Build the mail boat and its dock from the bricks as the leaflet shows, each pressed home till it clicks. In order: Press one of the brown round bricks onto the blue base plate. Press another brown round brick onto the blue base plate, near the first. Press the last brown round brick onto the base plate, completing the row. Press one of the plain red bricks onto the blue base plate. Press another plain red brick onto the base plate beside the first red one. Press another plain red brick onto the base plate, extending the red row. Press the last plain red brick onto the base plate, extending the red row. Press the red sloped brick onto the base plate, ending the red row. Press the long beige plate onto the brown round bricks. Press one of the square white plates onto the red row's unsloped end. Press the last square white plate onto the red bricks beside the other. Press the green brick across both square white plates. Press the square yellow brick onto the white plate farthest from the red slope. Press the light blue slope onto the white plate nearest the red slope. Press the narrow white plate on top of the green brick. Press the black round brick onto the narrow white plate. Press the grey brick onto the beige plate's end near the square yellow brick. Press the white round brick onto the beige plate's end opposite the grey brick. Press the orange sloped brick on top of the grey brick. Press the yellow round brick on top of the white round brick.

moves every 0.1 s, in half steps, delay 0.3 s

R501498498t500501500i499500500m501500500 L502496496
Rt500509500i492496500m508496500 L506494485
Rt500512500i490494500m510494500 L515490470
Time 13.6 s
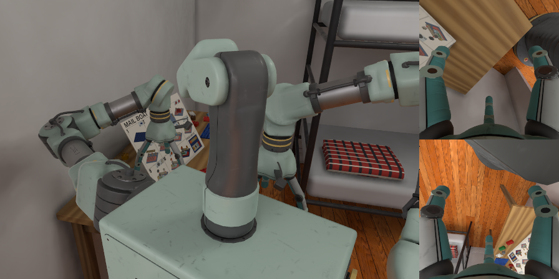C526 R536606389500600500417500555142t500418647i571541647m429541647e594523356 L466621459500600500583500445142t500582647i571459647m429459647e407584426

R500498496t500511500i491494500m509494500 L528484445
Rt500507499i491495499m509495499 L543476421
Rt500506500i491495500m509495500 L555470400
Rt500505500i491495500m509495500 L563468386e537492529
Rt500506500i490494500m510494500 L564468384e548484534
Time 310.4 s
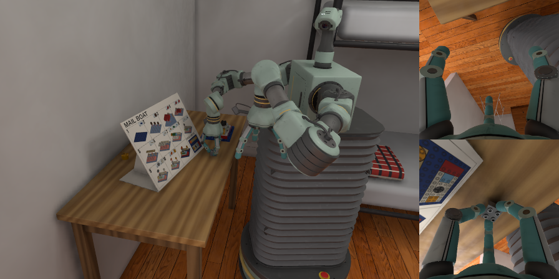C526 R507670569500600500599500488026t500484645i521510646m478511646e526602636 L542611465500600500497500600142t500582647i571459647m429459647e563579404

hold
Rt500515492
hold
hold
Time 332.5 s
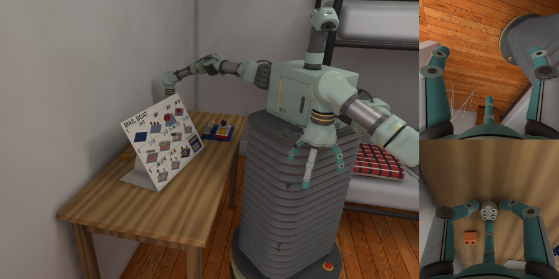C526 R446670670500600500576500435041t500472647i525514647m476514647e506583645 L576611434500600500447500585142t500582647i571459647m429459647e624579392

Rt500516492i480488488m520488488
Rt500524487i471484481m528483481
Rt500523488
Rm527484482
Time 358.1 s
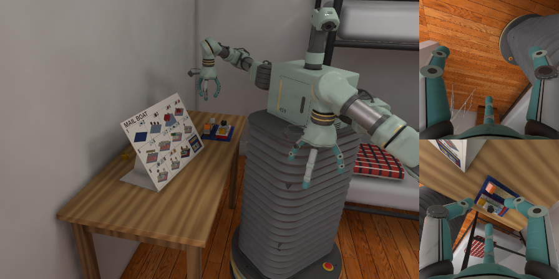C526 R500616615499600500519500598063t500460647i534520647m465520647e545580665 L576611434500600500447500585142t500582647i571459647m429459647e624579392

R502482500e496484500 L502482500e500484500
R502464500e496466500 L502464500e498468500
R502444500e496448500 L502446500e498448500
R502430500e496434498 L502432500e498436500
R502428500e496432498 L502430500e498434500
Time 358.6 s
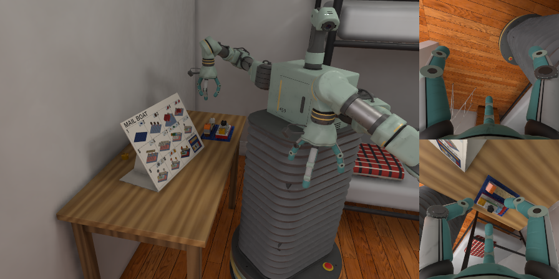C526 R500615615500600500519500598063t500460647i534520647m465520647e544580665 L576609434500600500447500585142t500582647i571459647m429459647e624579392

R502434500e496436500 L502434500e498438500
R502438500e498440500 L502438500e498440500
R502442500e498442500 L502442500e500442500
R502452500e500448500 L502452500e502448500
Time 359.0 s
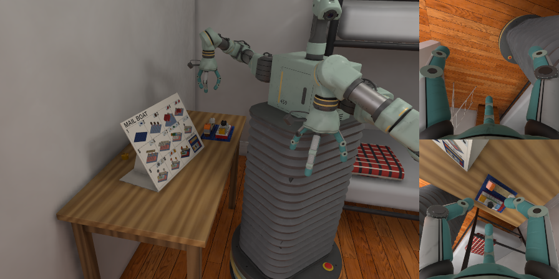C526 R500605615500600500519500598063t500460647i534520647m465520647e544571664 L576599434500600500447500585142t500582647i571459647m429459647e624570392

R502468502 L504470502
hold
R502494500
L502496500
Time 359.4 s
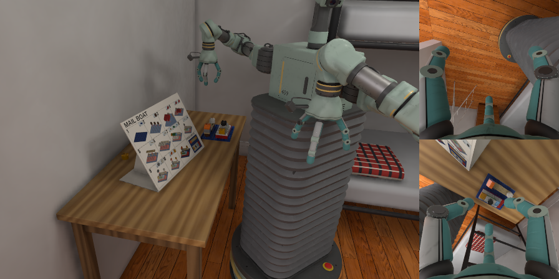C526 R500596615500600500519500598063t500460647i534520647m465520647e544562664 L576591434500600500447500585142t500582647i571459647m429459647e624560392

hold
hold
hold
B501500504
B506500517
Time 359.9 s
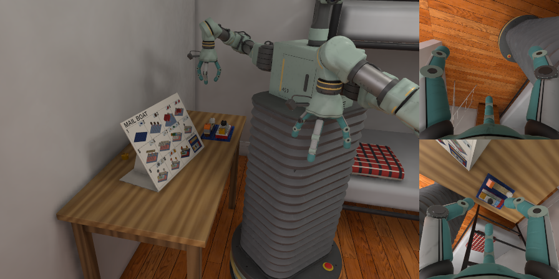C526 R500595615500600500519500598063t500460647i534520647m465520647e544560665 L576590434500600500447500585142t500582647i571459647m429459647e624558392

B512501535
B518501552
B522502562
B523502565
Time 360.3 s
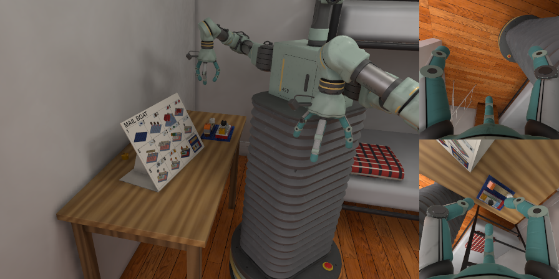C526 R497595612499600500516500599063t500460647i534520647m465520647e542560663 L578590433500600500445500583142t500582647i571459647m429459647e626558392

B521502559
B516501546
B510500528
hold
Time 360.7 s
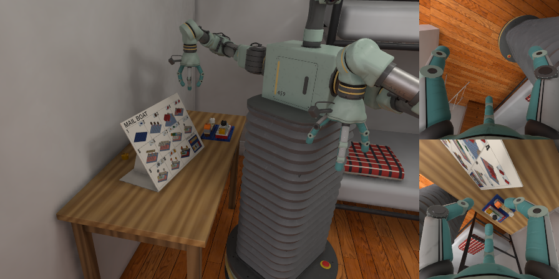C526 R478595587500600500499500600063t500460647i534520647m465520647e515560647 L588590425500600500431500573142t500582647i571459647m429459647e642558392

hold
hold
hold
hold
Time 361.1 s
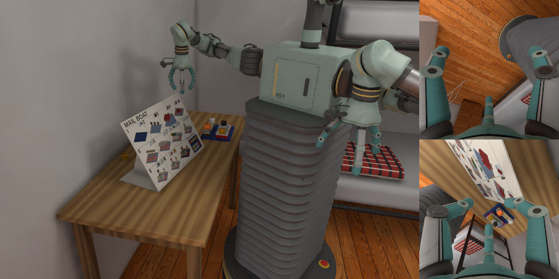C526 R472595577499600501492499600064t500460647i534520647m465520647e502560636 L593590422500600500427500568142t500582647i571459647m429459647e651558394

hold
hold
hold
hold
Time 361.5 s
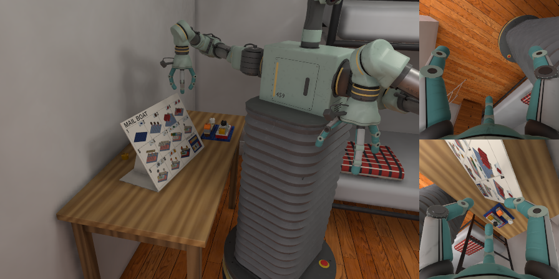C526 R472595577500600500492500600064t500460647i534520647m465520647e502560636 L593590422500600500427500568142t500582647i571459647m429459647e651558394

hold
hold
hold
R493480502500506500500t500505500i496498500m504498500
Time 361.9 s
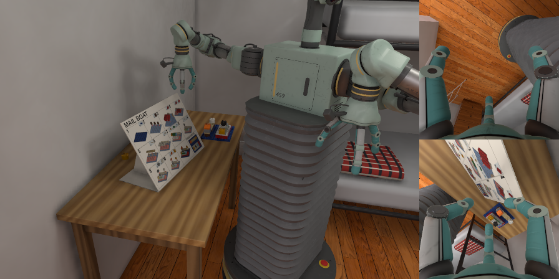C526 R472595577499600500492500600064t500460647i534520647m465520647e502560636 L593590422500600500427500568142t500582647i571459647m429459647e651558394

R481462503500516500500e491464494
R451454506500538500500t500505500i496498500m504498500e485440488
R419458509501560502500t500505500i496497500m504498500e470442478
R394470510501578502500t500504500i496497500m504498500e460452471
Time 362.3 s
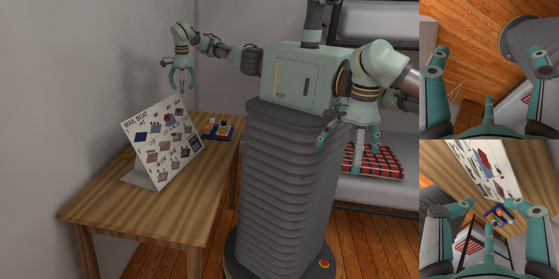C526 R472594577499600500494500600059t500463647i533519647m467519647e502559636 L593590422500600500427500568142t500582647i571459647m429459647e651558394

R384484512501586502500t500503499i497498499m503498499e451466465
R382498511501590502500t500509498i489494497m511494497e448478462
R386510508501592504500t500502499i497499499m503498499
R394522502503592505500t500506499i493496498m507496498
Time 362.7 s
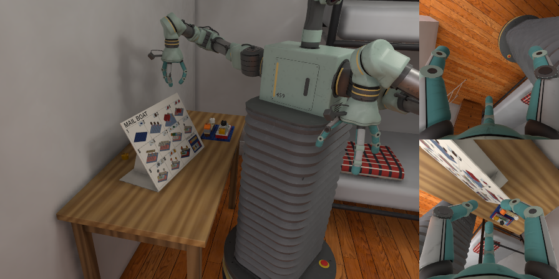C526 R459588578499600501525499597048t500469647i528516647m472516646e499551634 L593590422500600500427500568142t500582647i571459647m429459647e651558394

R404536496503592505500t500496502i505503502m496502502
R415552487503592505500t500496501
R425566479502592507500i505503502
R435582471502592507500t500498500
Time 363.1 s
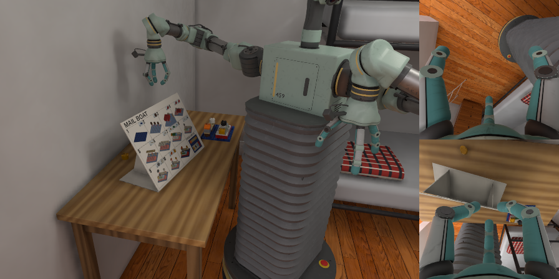C526 R441590579500600502568499573034t500474645i521512645m478512644e491548628 L593590422500600500427500568142t500582647i571459647m429459647e651558394

R443594465502592507500
R450602461500592506500
R453604459500592508500
R455606460500592508500
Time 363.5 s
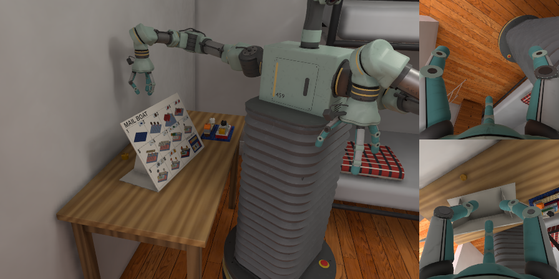C526 R429601576499600504595500531045t500470646i526515647m474515647e482552621 L593590422500600500427500568142t500582647i571459647m429459647e651558394

R455606460500592508500
R455606458500592508500
R453606457500592508500
R453606457500590508500e458558431
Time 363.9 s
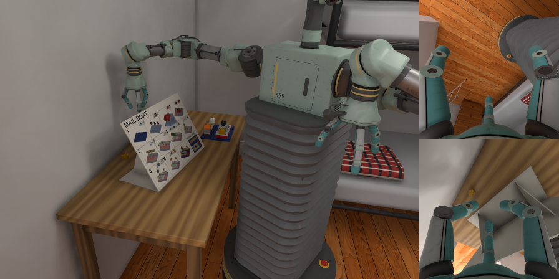C526 R421618570498600505598503482045t500469646i526515647m474515647e476558614 L593590422500600500427500568142t500582647i571459647m429459647e651558394

R455606460500590508500e460558428
R458602463500584508500e466556430
R463598466500576508500
R472588472500560506500
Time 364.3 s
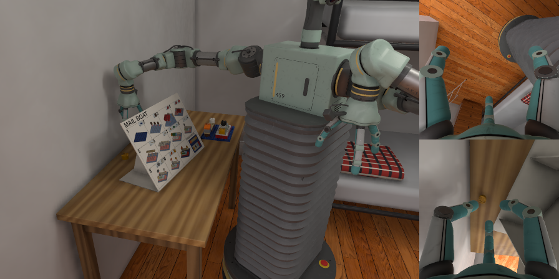C526 R413635563498600507577506437045t500469646i526515647m474515647e469567605 L593590422500600500427500568142t500582647i571459647m429459647e651558394

R479576478500544506500
R487558486501528504500
R495544495
R499524498500508502500
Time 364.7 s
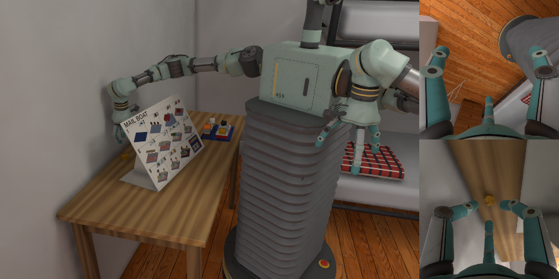C526 R407651558498600508546508412045t500469646i526515647m474515647e465576595 L593590422500600500427500568142t500582647i571459647m429459647e651558394

R502510500
hold
hold
hold
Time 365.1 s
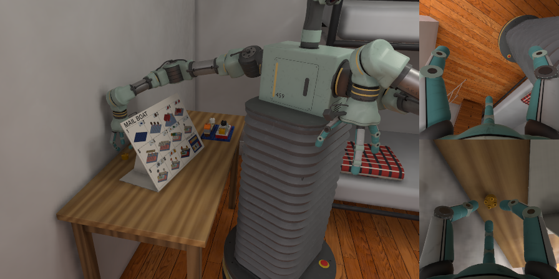C526 R406658557497600508537509408045t500469646i526515647m474515647e464580591 L593590422500600500427500568142t500582647i571459647m429459647e651558394

R502516500
R502534499
R502548499502498500500
R502550499
R502542500
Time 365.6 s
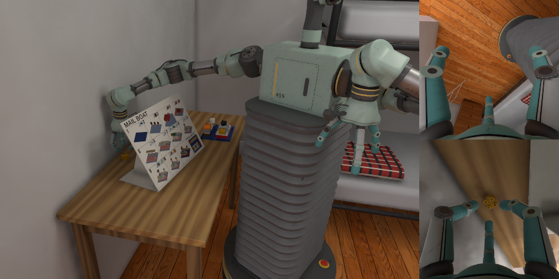C526 R406659557497600508537509407045t500469646i526515647m474515647e464581590 L593590422500600500427500568142t500582647i571459647m429459647e651558394

R502534500
hold
R502508500
hold
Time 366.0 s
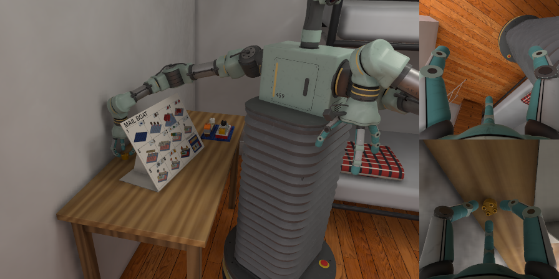C526 R406667556497600509538509408045t500469646i526515647m474515647e464585588 L593590422500600500427500568142t500582647i571459647m429459647e651558394

Rt500504500i496498500m504498500
Rt500512500i489494500m511494500
Ri489494500
Rt500506500i495497499m505497499
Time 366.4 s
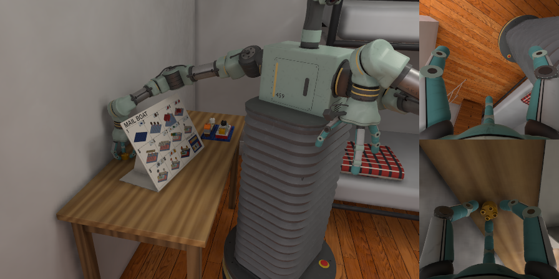C526 R405670556497600509538509408045t500469646i526515647m474515647e464586587 L593590422500600500427500568142t500582647i571459647m429459647e651558394

Rt500506497i491494495m509495495
Rt500515492i480488488m520489488
Rt500523487i471483480m528484480
Rt500522488i472484481m527484482
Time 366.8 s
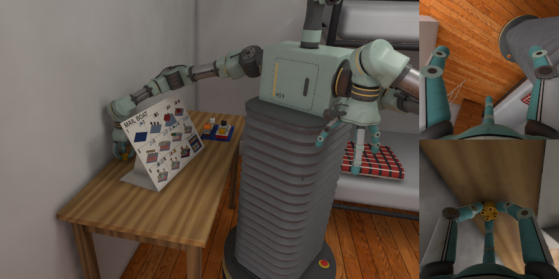C526 R405670556497600509538509408029t500478647i519511648m481511648e464586587 L593590422500600500427500568142t500582647i571459647m429459647e651558394

Rt500521489
hold
hold
R504472501
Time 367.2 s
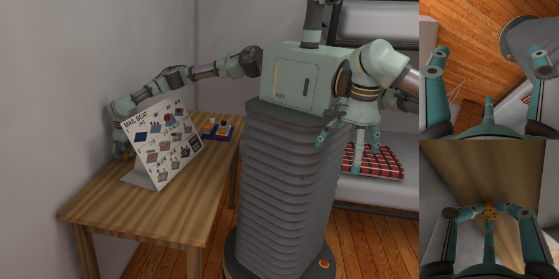C526 R405670556497600509538509408025t500480646i518510646m482510646e464586587 L593590422500600500427500568142t500582647i571459647m429459647e651558394

R503446503500502502500
R508410510500504502500
R517386523498510501500
R540382553498522500500
R563394586496534499500
